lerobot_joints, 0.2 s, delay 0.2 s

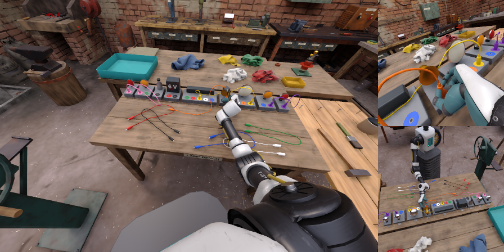R joints 27 27 65 -21 -38 113, 629 -548 844, 79 1 -61, 9 -99 10, 2, tips 22 34 106, 19 57 107, 7 45 63, -10 43 56, -22 42 51. Torso joints 297. Base. Camera 99 -35 1391, 57 -27 -77, -39 -92 3
{"j1.pos": 26.8, "j2.pos": 27.3, "j3.pos": 65.1, "j4.pos": -21.3, "j5.pos": -38.4, "j6.pos": 113.1, "grip.pos": 3, "thumb_x.pos": 22.4, "thumb_y.pos": 33.5, "thumb_z.pos": 106.5, "index_x.pos": 18.6, "index_y.pos": 56.6, "index_z.pos": 107.0, "middle_x.pos": 6.6, "middle_y.pos": 45.4, "middle_z.pos": 63.0, "ring_x.pos": -10.3, "ring_y.pos": 43.1, "ring_z.pos": 56.2, "little_x.pos": -21.9, "little_y.pos": 41.9, "little_z.pos": 50.9, "t1.pos": 296.6, "forward.pos": 0.0, "left.pos": 0.0, "turn_left.pos": 0.0}

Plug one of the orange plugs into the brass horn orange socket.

{"j1.pos": 26.9, "j2.pos": 26.9, "j3.pos": 65.3, "j4.pos": -21.1, "j5.pos": -39.1, "j6.pos": 112.8, "grip.pos": 1, "thumb_x.pos": 22.7, "thumb_y.pos": 32.5, "thumb_z.pos": 106.4, "index_x.pos": 18.6, "index_y.pos": 57.1, "index_z.pos": 107.0, "middle_x.pos": 6.6, "middle_y.pos": 45.4, "middle_z.pos": 63.0, "ring_x.pos": -10.7, "ring_y.pos": 42.6, "ring_z.pos": 55.9, "little_x.pos": -21.4, "little_y.pos": 41.7, "little_z.pos": 51.5, "t1.pos": 296.4, "forward.pos": 0.1, "left.pos": 0.2, "turn_left.pos": 0.0}
